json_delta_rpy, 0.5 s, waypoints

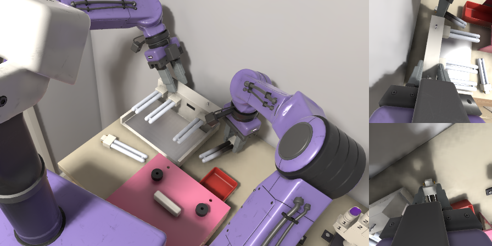R 533 -168 34, 3 -2 -100, -51 -86 0, 31. L 597 46 92, -12 -57 -82, -98 22 -1, 38. Base. Camera -64 -229 749, 62 22 -75, 45 -89 11

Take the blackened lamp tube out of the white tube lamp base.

{"right": {"position": {"x": 0.9, "y": -0.6, "z": -20.1}, "rotation": {"roll": 0.1, "pitch": 0.0, "yaw": -0.1}, "grip": 0.16}, "left": {"position": {"x": 0.6, "y": -0.2, "z": -7.9}, "rotation": {"roll": 0.5, "pitch": 0.5, "yaw": 0.0}, "grip": 0.27}}
